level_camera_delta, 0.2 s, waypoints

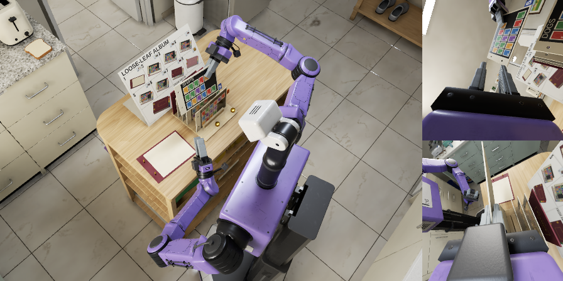R 21 1127 956, -47 60 -65, -64 27 72, 7. L -7 1266 724, -20 -67 72, -33 73 59, 30. Base. Camera 1453, 3 87 50, 100 -3 0

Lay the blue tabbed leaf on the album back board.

R465500456485507489493 B500500500
